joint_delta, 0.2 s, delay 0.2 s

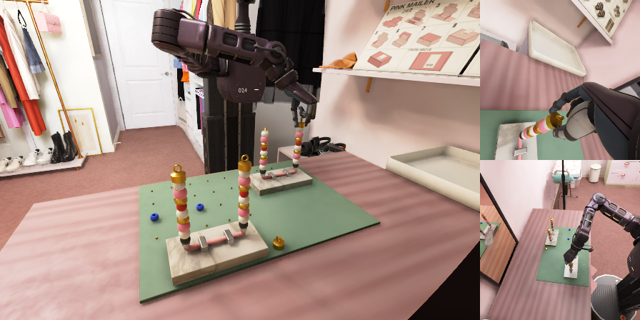R joints 108 36 -108 116 78 -46 38, 469 0 196, 1 0 -100, 65 76 0, 5, tips 3 26 105, 24 50 106, 6 38 63, -8 35 56, -17 33 50. Torso joints 660. Base. Camera 992 -435 370, -83 38 -41, 41 91 1

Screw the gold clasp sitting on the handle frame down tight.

R500501500501500500500496t512506498i491493497m500500499l500500500 B500500500
